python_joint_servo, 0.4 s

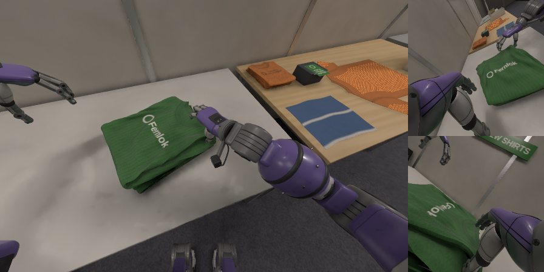R joints 54 34 -51 128 10 -56 35, 477 14 897, 39 27 -88, 72 51 48, 87, tips 14 -5 124, 21 97 125, 4 97 125, -12 97 121. L joints 45 66 16 100 91 -94 -31, 442 413 1022, 0 0 -100, -74 67 0, 85, tips 15 3 124, 21 -97 125, 4 -97 126, -12 -97 122. Torso joints 403. Base. Head 0 54. Camera 168 0 1273, 59 0 -81, 0 -100 0
right.servo_j([0.949, 0.589, -0.882, 2.240, 0.182, -0.975, 0.615])
right.gripper.move(0.087)
right.move_thumb(0.014, -0.005, 0.124)
right.move_index(0.021, 0.097, 0.125)
right.move_middle(0.004, 0.097, 0.125)
right.move_ring(-0.012, 0.097, 0.121)
left.servo_j([0.788, 1.155, 0.278, 1.743, 1.593, -1.646, -0.539])
left.gripper.move(0.085)
left.move_thumb(0.015, 0.003, 0.124)
left.move_index(0.021, -0.097, 0.125)
left.move_middle(0.004, -0.097, 0.126)
left.move_ring(-0.012, -0.097, 0.122)
torso.move(0.403)
base.move(0.000, 0.000, 0.000)
head.move(0.001, 0.943)

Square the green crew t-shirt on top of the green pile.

right.servo_j([0.982, 0.551, -0.895, 2.174, 0.181, -0.951, 0.610])
right.gripper.move(0.082)
right.move_thumb(0.016, 0.000, 0.125)
right.move_index(0.021, 0.096, 0.125)
left.servo_j([0.790, 1.155, 0.276, 1.741, 1.593, -1.646, -0.540])
left.move_index(0.021, -0.096, 0.125)
left.move_middle(0.004, -0.096, 0.126)
